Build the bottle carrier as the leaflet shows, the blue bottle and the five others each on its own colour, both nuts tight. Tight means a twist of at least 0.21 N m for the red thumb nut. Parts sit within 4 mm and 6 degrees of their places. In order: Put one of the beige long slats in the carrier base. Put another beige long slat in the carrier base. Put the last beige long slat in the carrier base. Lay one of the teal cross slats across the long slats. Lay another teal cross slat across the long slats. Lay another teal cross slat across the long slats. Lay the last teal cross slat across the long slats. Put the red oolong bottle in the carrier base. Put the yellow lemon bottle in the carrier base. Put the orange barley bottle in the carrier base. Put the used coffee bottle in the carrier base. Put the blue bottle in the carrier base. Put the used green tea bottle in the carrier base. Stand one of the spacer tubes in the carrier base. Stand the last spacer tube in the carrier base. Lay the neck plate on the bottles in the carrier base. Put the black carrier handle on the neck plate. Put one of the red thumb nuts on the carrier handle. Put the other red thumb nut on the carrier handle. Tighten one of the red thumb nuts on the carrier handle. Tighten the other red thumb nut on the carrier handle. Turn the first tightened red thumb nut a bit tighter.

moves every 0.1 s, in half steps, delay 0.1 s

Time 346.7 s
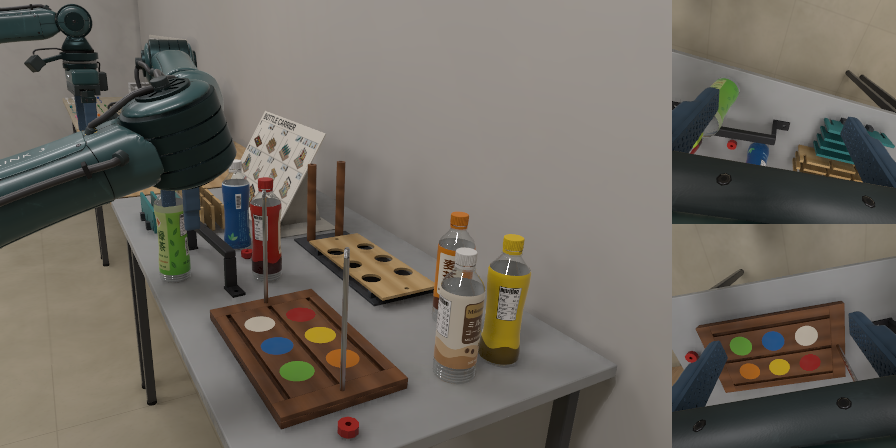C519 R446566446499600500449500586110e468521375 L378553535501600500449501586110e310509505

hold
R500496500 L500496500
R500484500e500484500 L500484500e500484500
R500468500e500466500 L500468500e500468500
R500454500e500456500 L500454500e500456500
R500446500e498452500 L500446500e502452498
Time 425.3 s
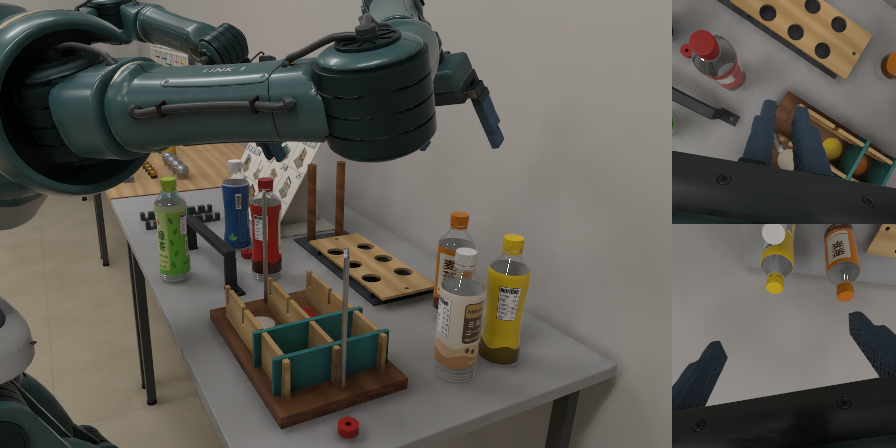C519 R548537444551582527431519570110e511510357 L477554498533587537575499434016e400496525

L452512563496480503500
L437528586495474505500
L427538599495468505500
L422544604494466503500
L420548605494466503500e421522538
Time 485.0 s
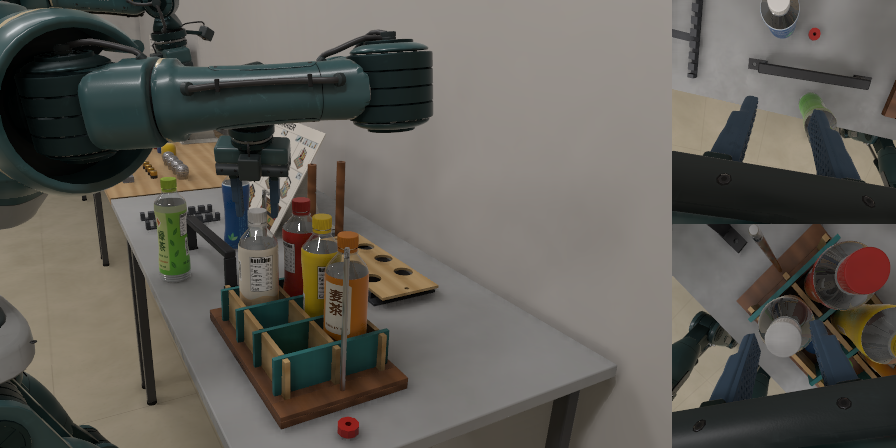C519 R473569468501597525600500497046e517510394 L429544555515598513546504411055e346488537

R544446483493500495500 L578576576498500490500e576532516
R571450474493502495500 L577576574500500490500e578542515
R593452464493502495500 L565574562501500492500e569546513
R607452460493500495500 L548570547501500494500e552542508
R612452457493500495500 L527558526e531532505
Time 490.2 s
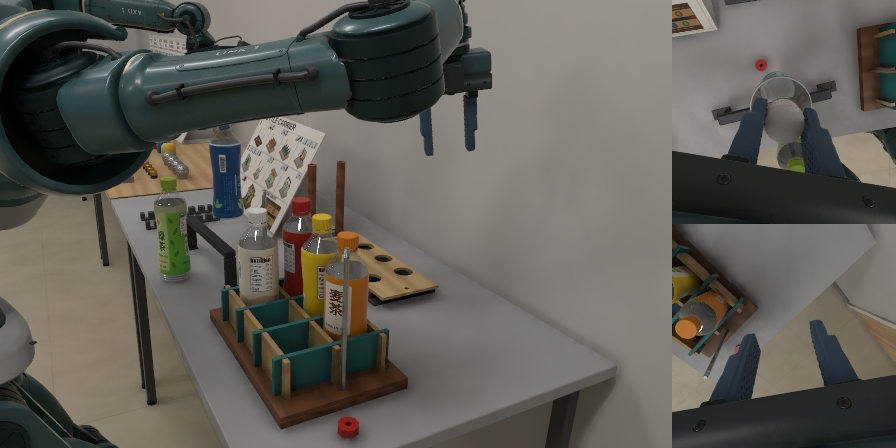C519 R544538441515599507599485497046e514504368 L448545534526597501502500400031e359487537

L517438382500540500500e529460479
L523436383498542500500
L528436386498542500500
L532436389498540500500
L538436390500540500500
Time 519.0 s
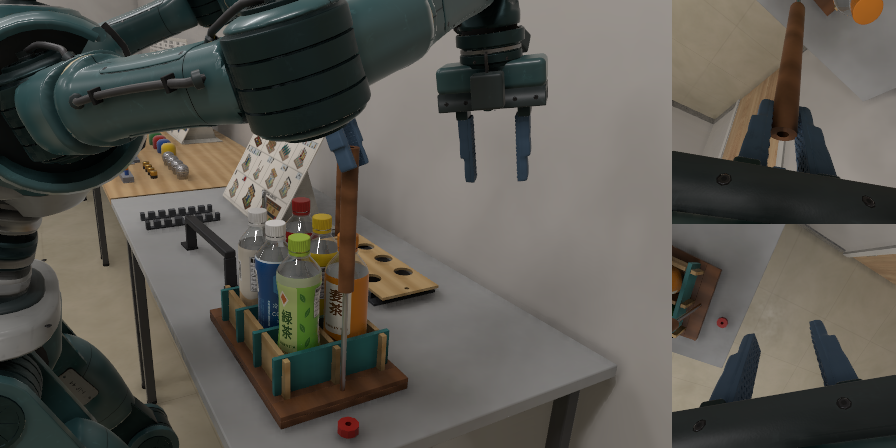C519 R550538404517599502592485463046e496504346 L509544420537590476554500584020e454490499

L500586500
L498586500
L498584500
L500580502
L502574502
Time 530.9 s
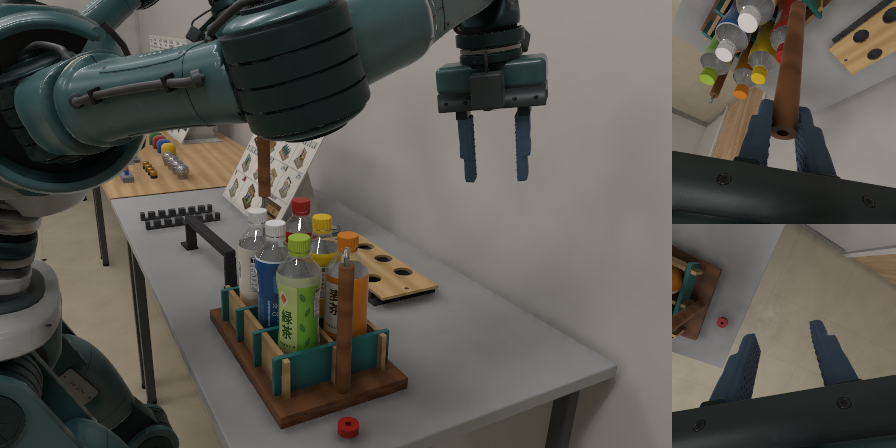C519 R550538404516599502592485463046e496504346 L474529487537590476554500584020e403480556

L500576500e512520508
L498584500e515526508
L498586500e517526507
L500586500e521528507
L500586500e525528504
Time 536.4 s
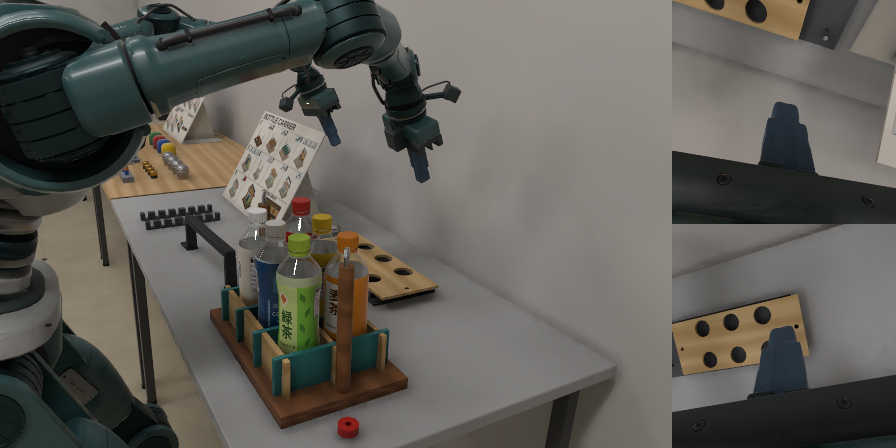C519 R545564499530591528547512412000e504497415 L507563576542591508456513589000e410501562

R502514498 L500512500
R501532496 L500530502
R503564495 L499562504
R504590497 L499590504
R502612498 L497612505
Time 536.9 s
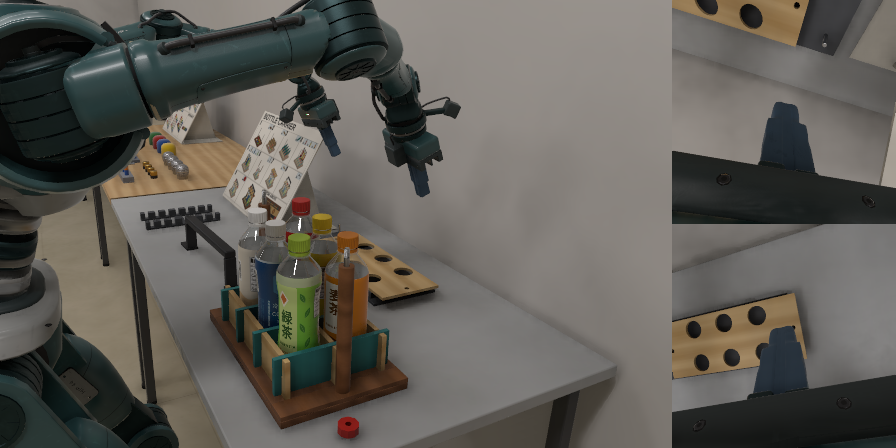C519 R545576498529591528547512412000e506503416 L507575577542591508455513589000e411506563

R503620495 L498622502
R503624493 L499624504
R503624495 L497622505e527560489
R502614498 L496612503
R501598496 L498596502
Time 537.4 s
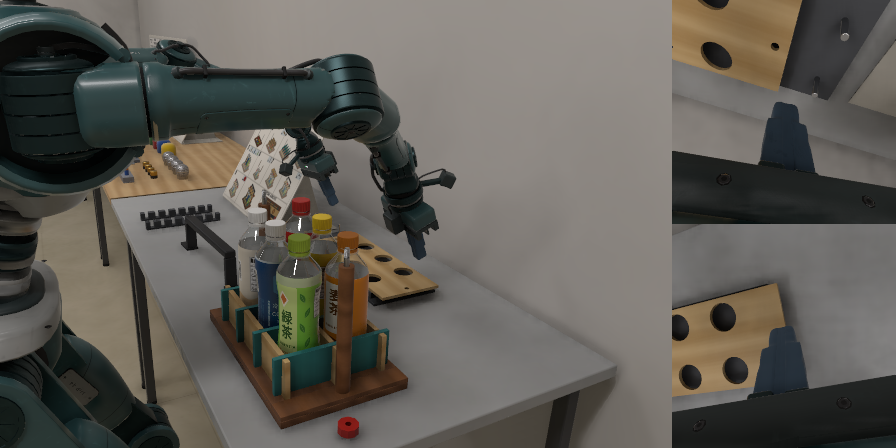C519 R546608497529591528546512412000e505522420 L506606578542591507455513589000e417522561

R502570498 L500570502
R500550498 L498548500
R500524500 L500524500
hold
L500500500
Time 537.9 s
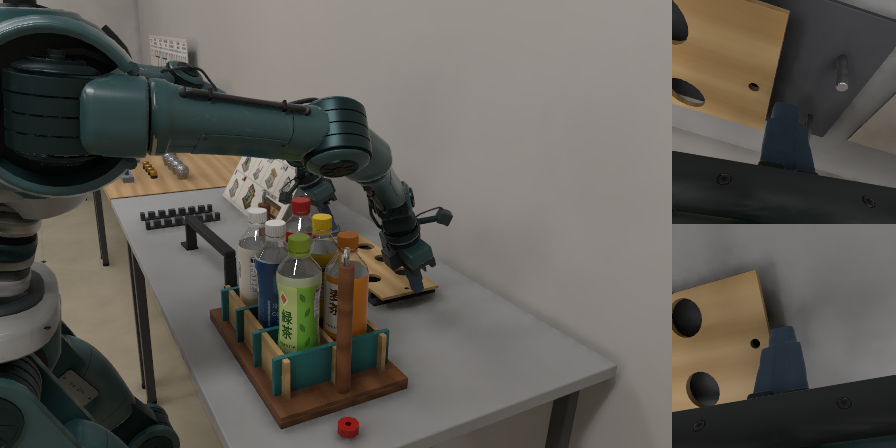C519 R546619497529591528546512412000e503530422 L506617578542591508455513588000e420530559

hold
R500502500500502500500 L500502500
R498516502 L500516498500498498500
R497532505 L501532496
R497538507 L501536494
R497530509 L505530493
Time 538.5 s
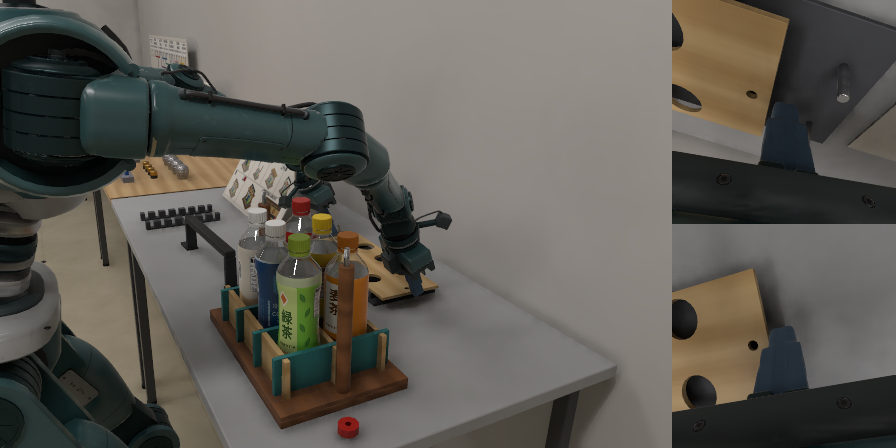C519 R545624497530591528546512412000e502535425 L506622577542590508455514588000e421533557

R494516511 L507516491
R492504513 L506504487
R493488509 L506488487
R497474507500500500500 L505474491
R497454507 L505456493
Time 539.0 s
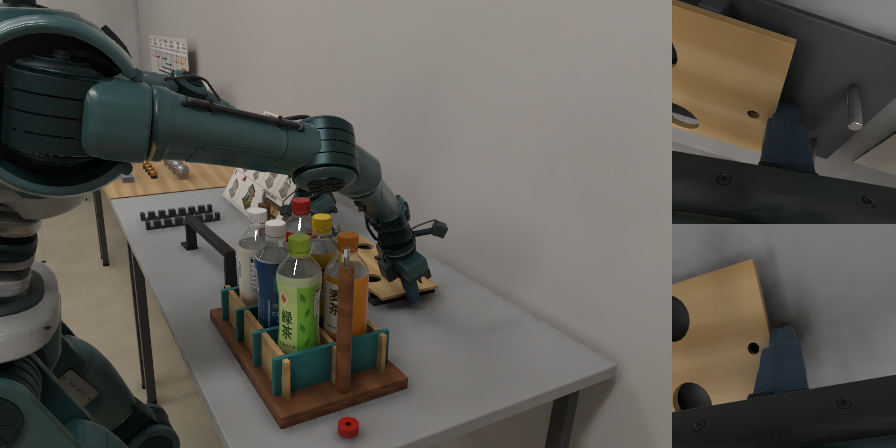C519 R545625499530591527545511412000e501535426 L507623576542590508454513588000e422532557

R495442507 L503444493
R495428507 L503428493e490448514
R495418507 L503418493
R495412507 L503412493
R495418505 L503416493
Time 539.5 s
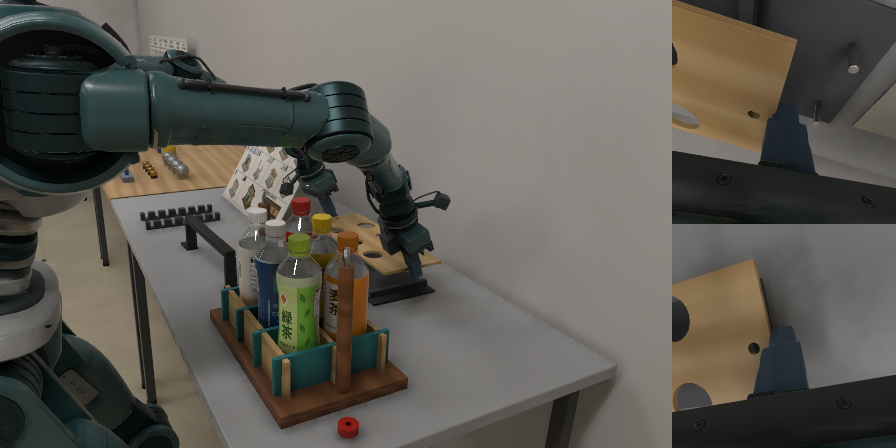C519 R545608499531591527545511412000e504521422 L507607576542590509454513588000e418520561

R495432505 L505430493
R495450505 L505450493
R495472507 L503474493
R495488507 L503488495
hold
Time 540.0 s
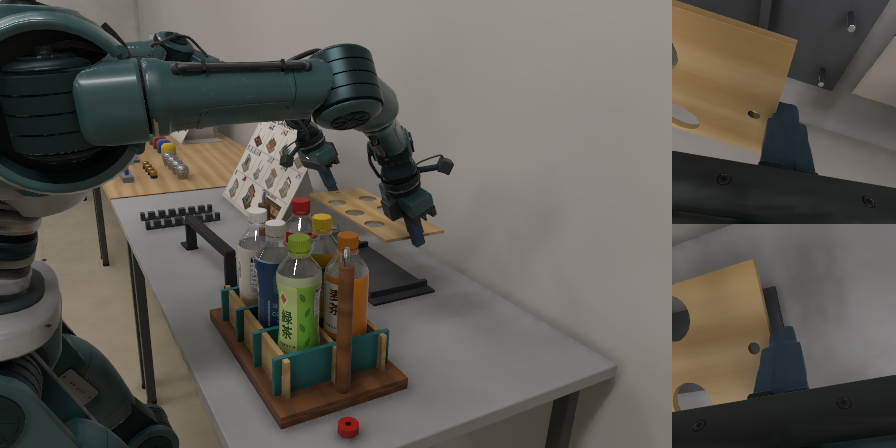C519 R545596499530591527545511412000e505515420 L507594576542590509454513588000e415515562

hold
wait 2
B498499500
B497498500
B496497500
B496497500
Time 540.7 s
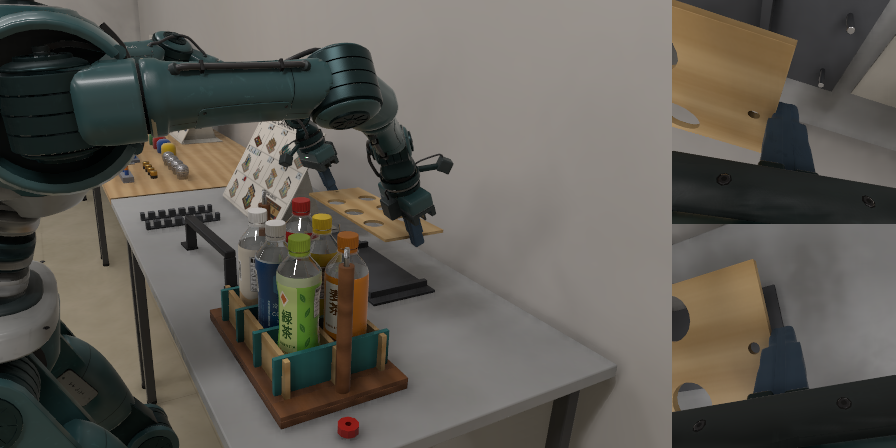C519 R544596498530591527545511412000e505515419 L506594575542590509454513588000e414515561

B495496500
B494496500
B493495500
B492494500
B492494500
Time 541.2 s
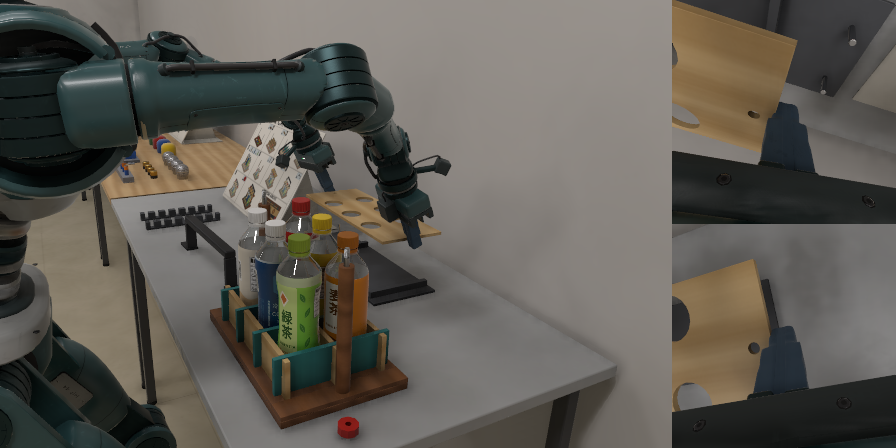C519 R542596495530591527545511412000e503515415 L504594571542590509454513588000e413515557

B492494500
B491494500
L503498493 B491494500
B491494500
B491493500
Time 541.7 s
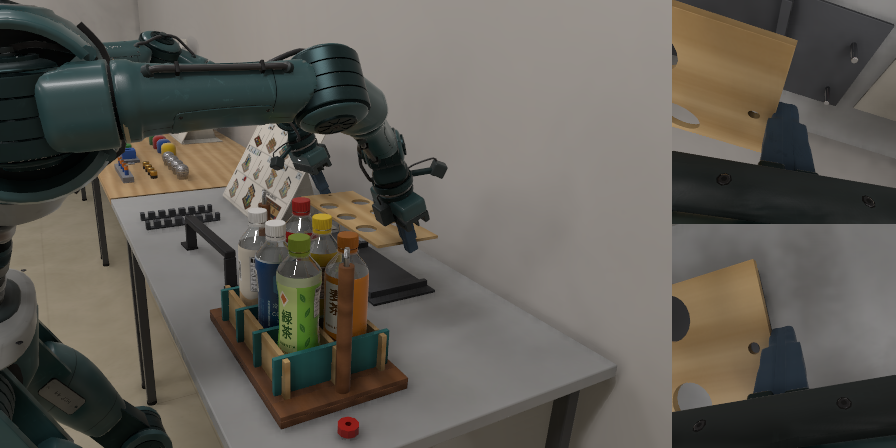C519 R540596490530591527545511412000e500515410 L502594566542590509454513588000e410514552

B491493500
B492494500
B493495500
B493495500
B493495500
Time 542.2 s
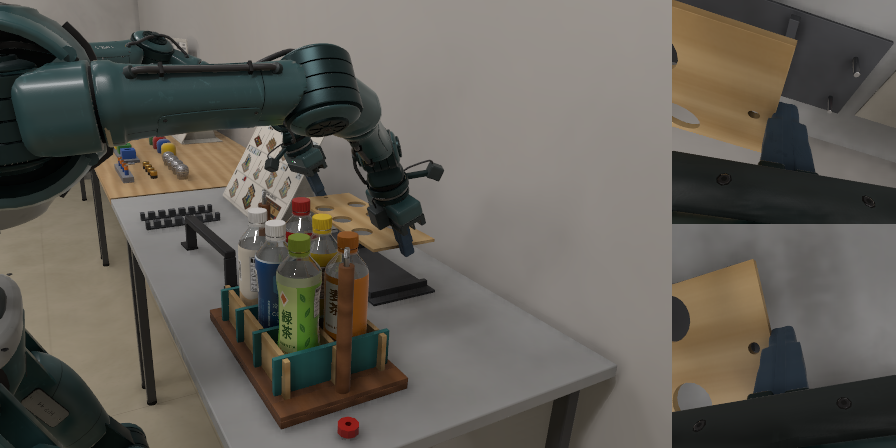C519 R538596485530591527545511412000e498515405 L499594562542590509454513588000e408514548

B494496500
B495496500
B496497500
B497498500
B498499500
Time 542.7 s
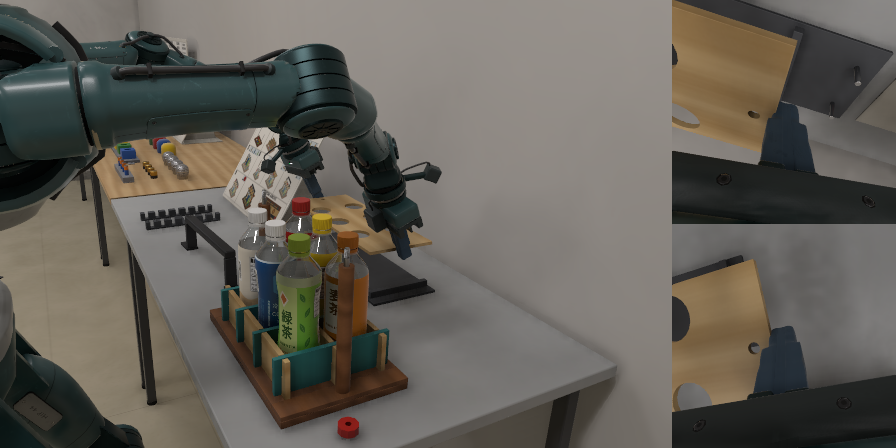C519 R536596482530591527545511412000e497515403 L498594559542590509454513588000e406514545

hold
B498498500
B495496500
B494495500
hold
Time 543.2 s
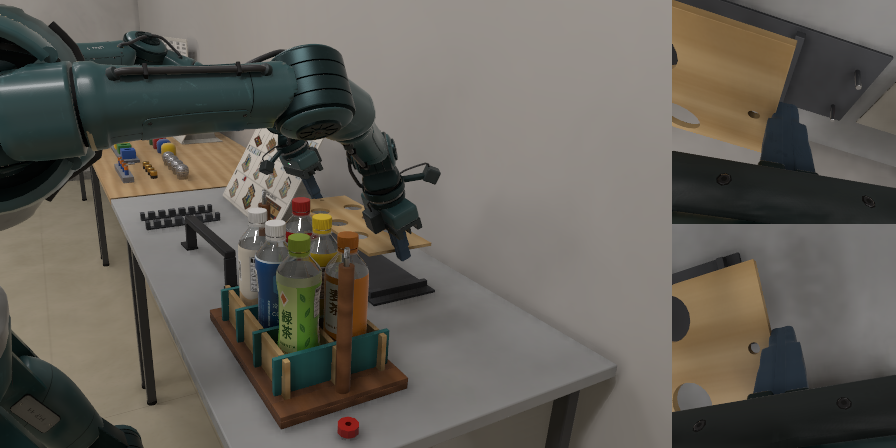C519 R535596480530591527545511412000e496515401 L497594557542590509454513588000e405514543

hold
hold
hold
hold
hold
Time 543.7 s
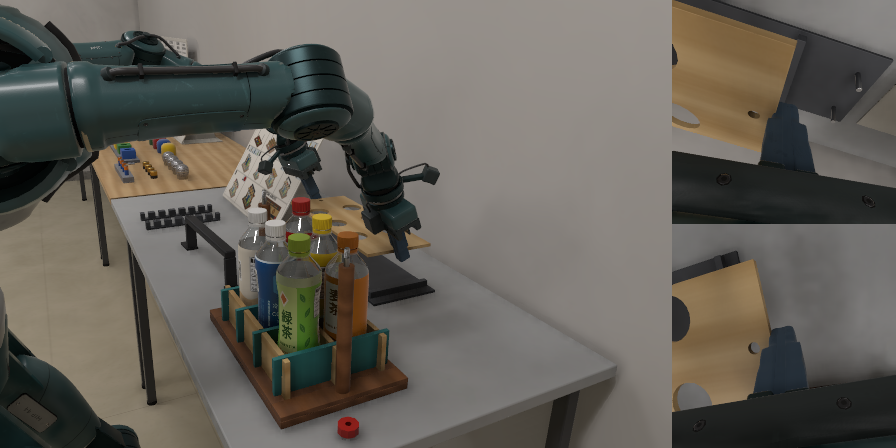C519 R535596480530591527545511412000e496515400 L497594556542590509454513588000e405514543

R497480496 L505482483
R499462482 L507462468
R502444461 L510442448
R501438443 L509436430
R503432431 L512434417
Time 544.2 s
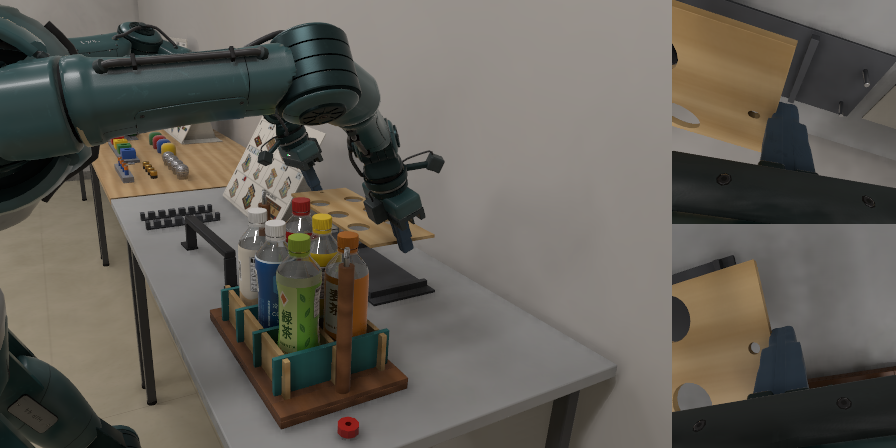C519 R536586472531591527545511412000e498507391 L498584548542590509454513588000e404508543

R504434424 L511434411
R501436423 L509436409
R495438422 L505438408e509450482
R487442421 L495442408
R476446419 L484446405
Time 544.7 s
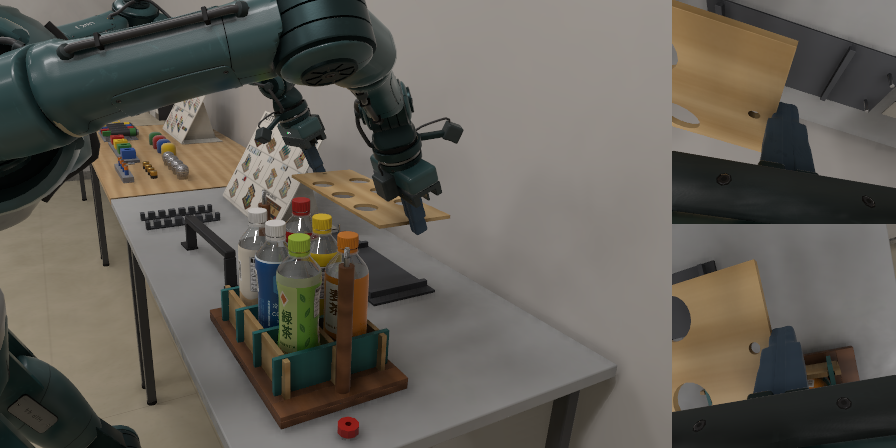C519 R537570451531591527545511412000e498495368 L498569527542590509454512588000e405496539

R464454419e477464411 L470454406
R450462421e473470411 L458462408
R437474427e475494411 L445472412
R428482431e475514411 L436482418
R422490436e472516417 L430490422
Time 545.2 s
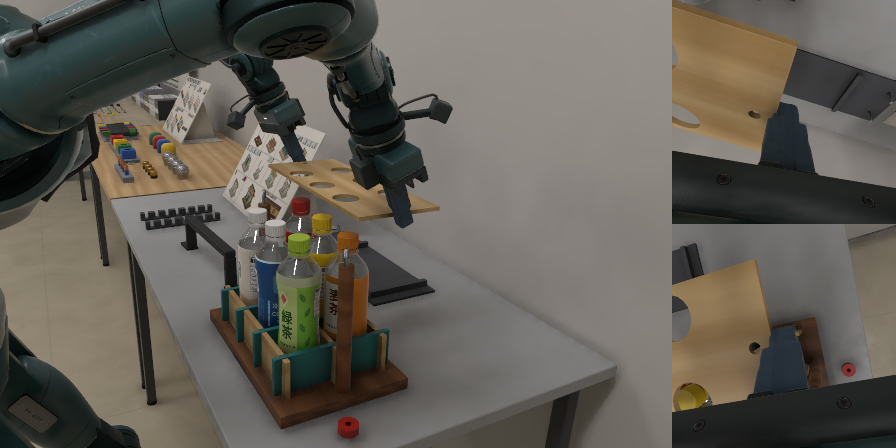C519 R525562430531591527545511412000e492492344 L485561506542590510454512588000e401487537

R423494442 L429496427
R436504454 L441504439
R450514468e485528458 L458514454
R471524485e496532478 L479524471
R485528496e503524493 L493528483
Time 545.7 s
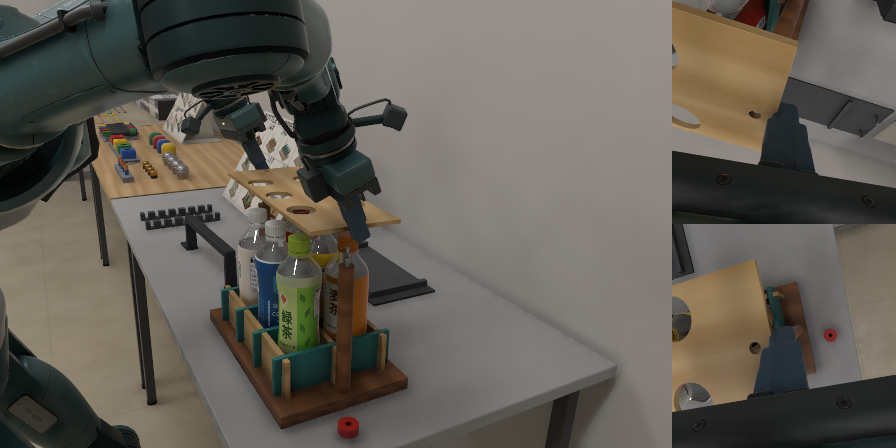C519 R511564418531591527545511412000e487497330 L472563494542590510454511588000e399485537

R492520503e505514503 L500518490
L503506493
hold
hold
R497508505502498500500 L503506491499500496500
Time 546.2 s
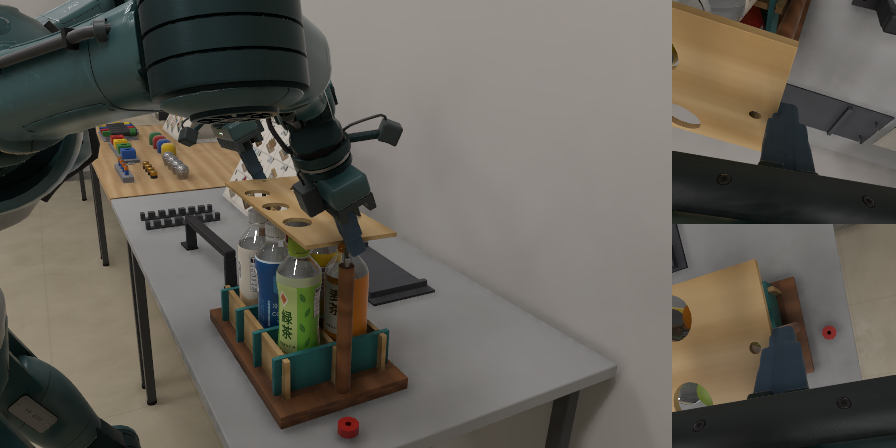C519 R511567417531591527545511412000e487499330 L472566494541591510454512588000e400486537

R497518505504498497500 L502516489
R496522503 L502518489499500496500
R495516505 L503516491
R495508507 L503508493500502498500
R495502507
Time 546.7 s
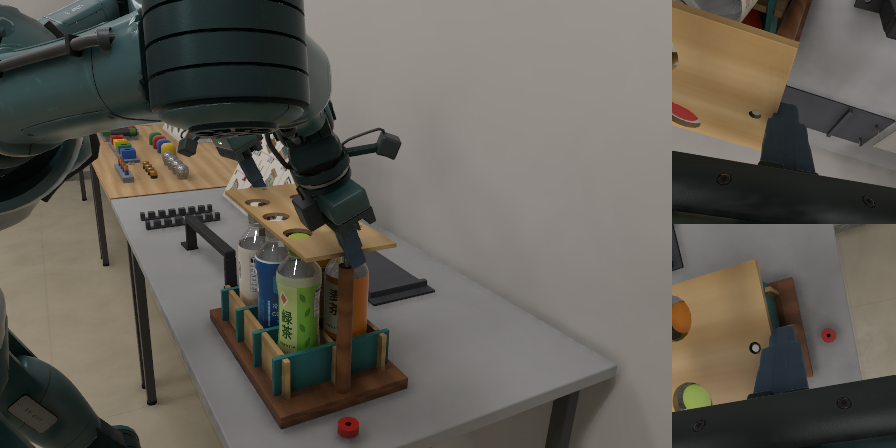C519 R511571417532591528546511412000e488501330 L472570493543590511454511588000e402488537

hold
hold
R495508505 L503508491
R495520505 L503518491
R495526505 L503524491e509528507
R497522507504500499500 L505520493497500496500e508532509
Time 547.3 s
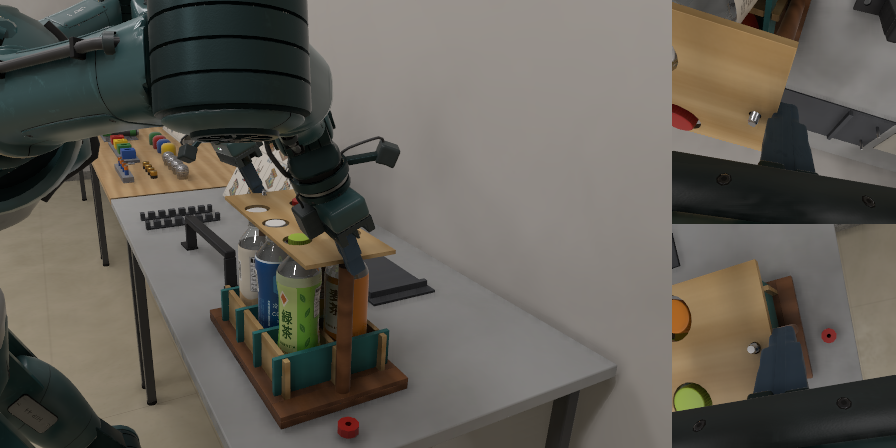C519 R511575417532591527546511412000e488503330 L472574493543590511454511588000e404490538

R495512507 L503512493e505522505
hold
hold
hold
R501500496 L497500505
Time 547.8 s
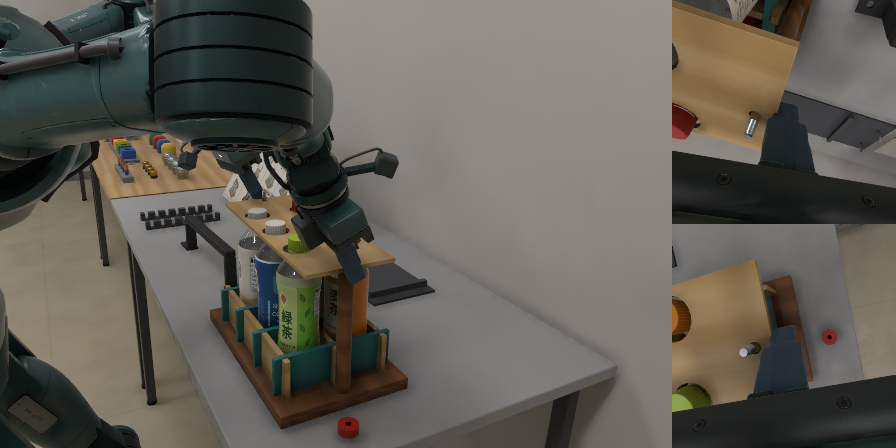C519 R511576417533590528546511412000e489503330 L472575493544589511454512588000e404493539

R506496487 L492498513
R506476487 L492480515
R507452493500500498500 L495462509
R516426499497500496500 L495456507500496502500
R533408503497502492500 L492466512499488506540
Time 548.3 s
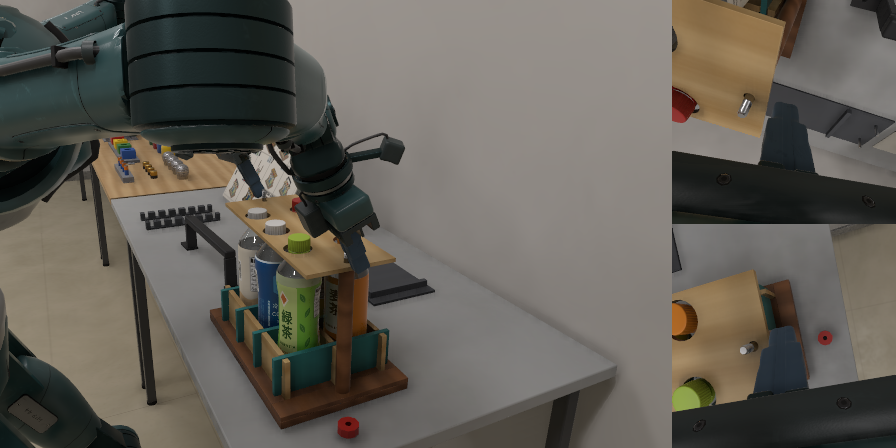C519 R513567415533590528546511412000e486502326 L470569496544589510454512588000e398491540

R558394505495504485500 L482486523496476511540
R576390506492504479500e499454520 L472508537492464513540
R578396507492504479500 L460526549489454518536
R570410507493504481500 L455534556487446520500
R555442503495504485500 L453540559483442519500e467540524
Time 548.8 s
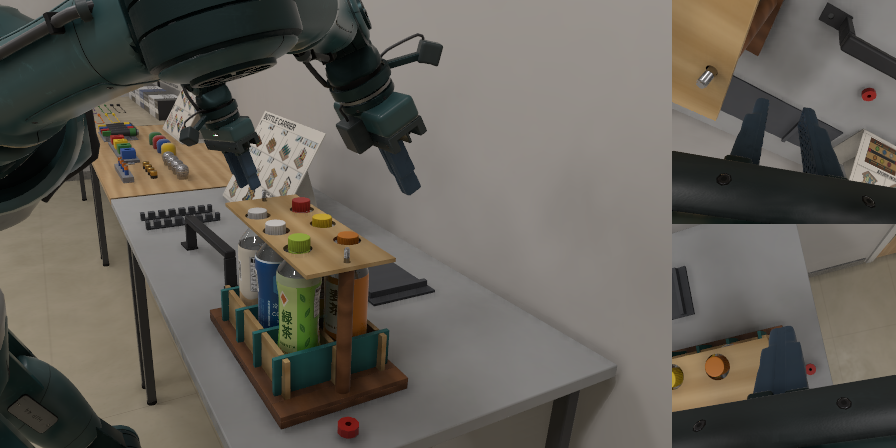C519 R531541416548585522544499410000e486492331 L462571506527595515426510566037e394492542

R539474502496502488500 L451542557481440517500
R520494501 L451542557478440516500e455550524
L452540555478442514500e447552523
L454540554476442512500
L456540552475440508500
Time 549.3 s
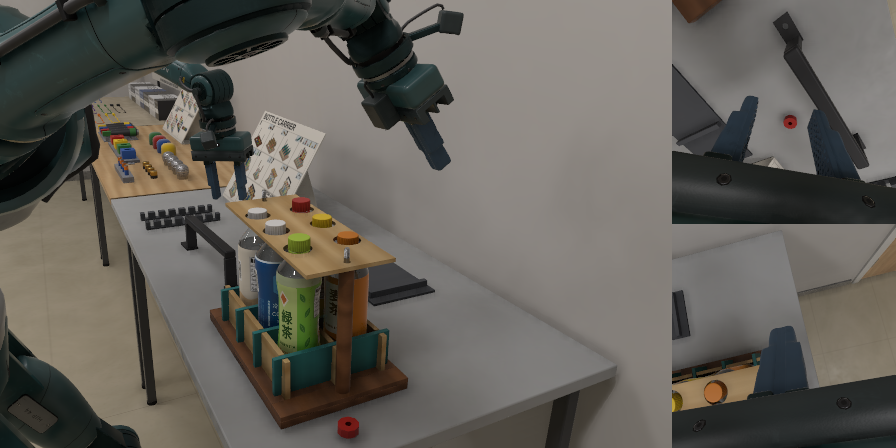C519 R536538416552583520543495410000e486491333 L450582520507600504402507517046e381505549

L458540552475440506500
R500500500 L458542552474442502500
L460542553474442500500
L462544551475444496500
L469544544479452495500
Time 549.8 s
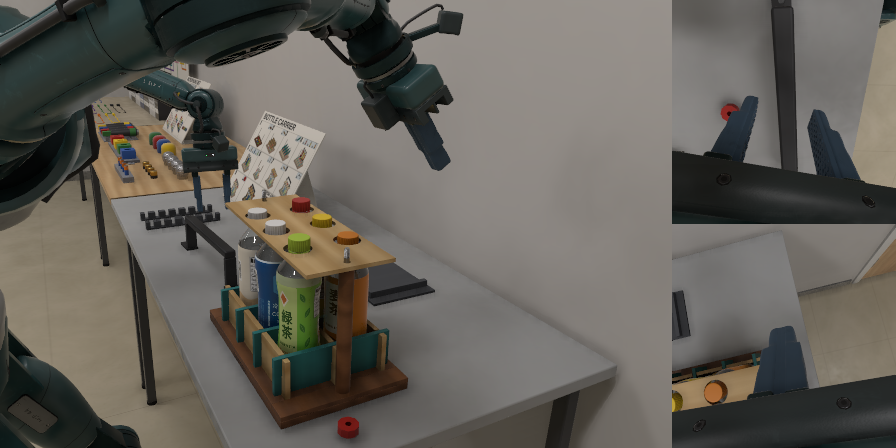C519 R536538416552583521543495410000e486491333 L440593534509598484407502463046e364514550

L477546532485464496500
L489544518491480497500
L495540507498492498500
L498524502
L500508500
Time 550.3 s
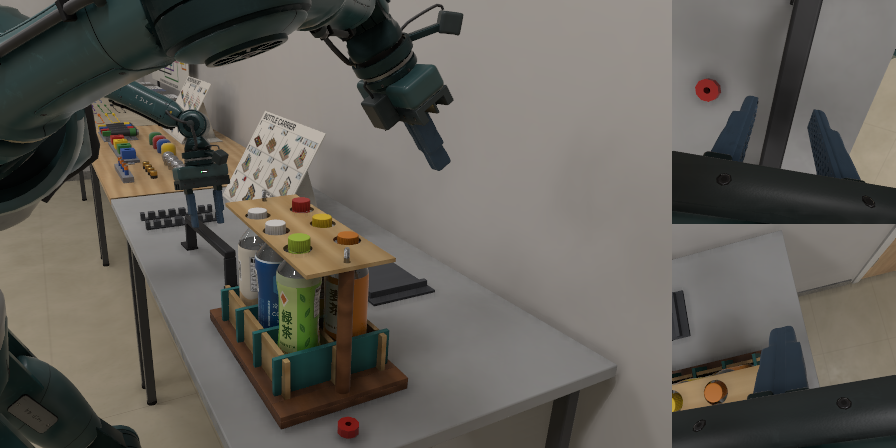C519 R536538416552583520543495410000e486491333 L437603538514596478415501447046e361517549

hold
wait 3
L502498500
hold
hold
hold
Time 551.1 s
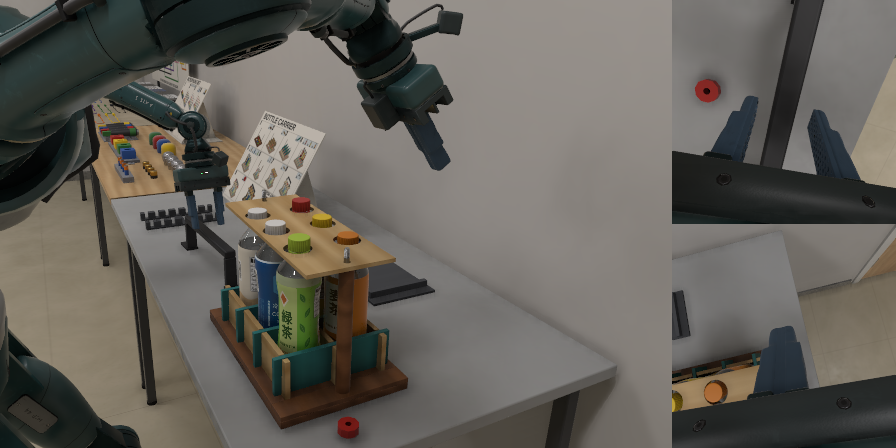C519 R536538416552583520543495410000e486491333 L437602538514597478415501448046e361517549

L500518498
L499536496498500500500
L497544496
L500538498
L500524500
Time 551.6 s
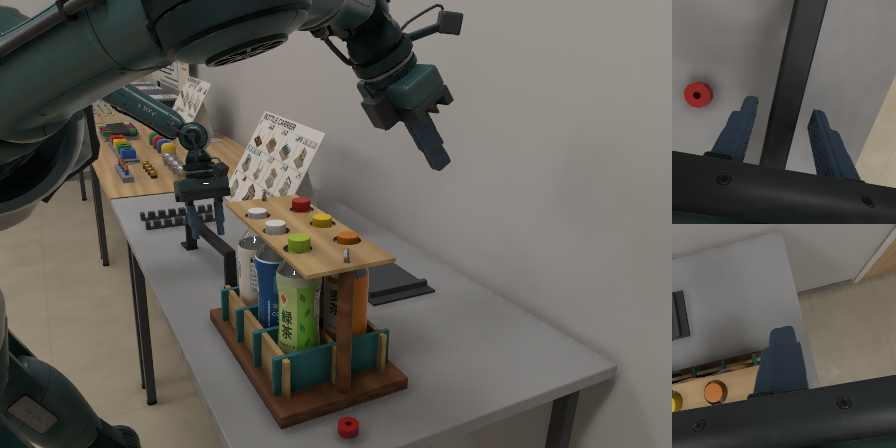C519 R536538416552583520543495410000e486491333 L437610538514596477415500447046e364519550

hold
hold
L498498500500500500460
L500498500500500500460
L500500500500500500460
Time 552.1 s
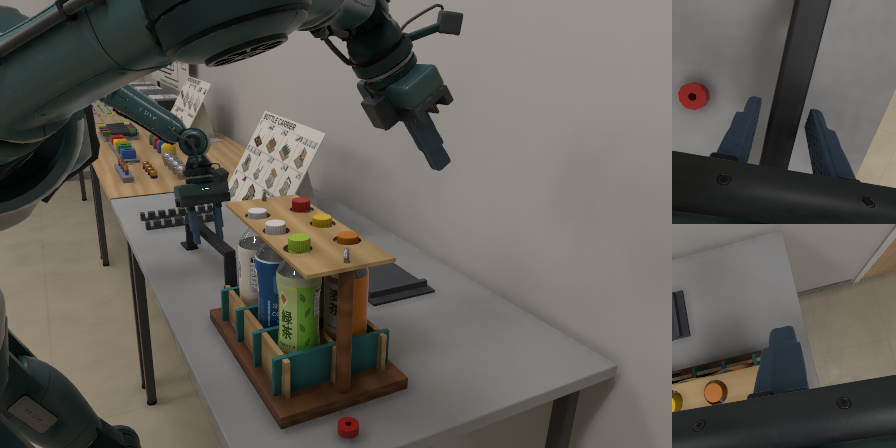C519 R536538416552583520543495410000e486491333 L437611538514596477415500447032e364519550

hold
hold
hold
L500498500
L500486500
L500472500
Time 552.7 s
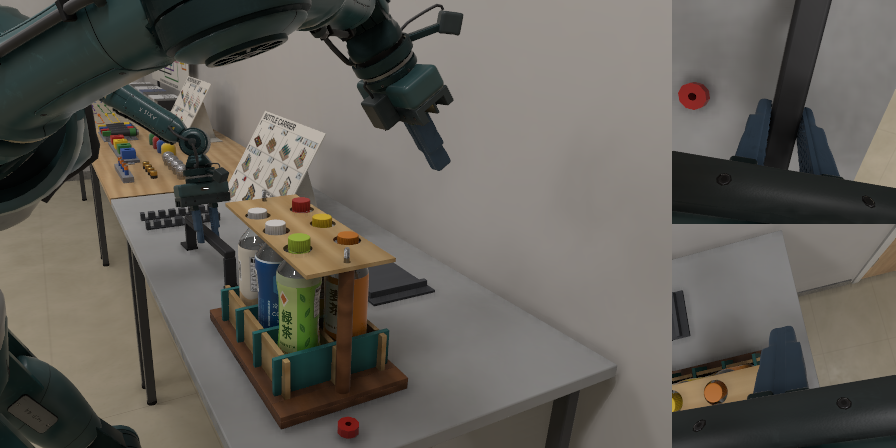C519 R536538416552583520543495410000e486491333 L437610538514596477415500447023e364519550

L500458500
L500452502
L500456500
L502464500
L500478500
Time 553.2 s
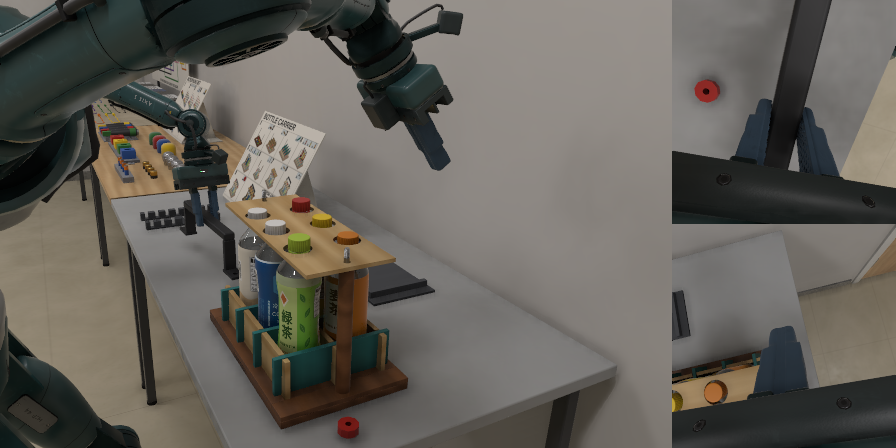C519 R536538416552583520543495410000e486491333 L437600538514596478415500447023e359517549

hold
hold
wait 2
L501478494
L500456486500502500500
L498432464
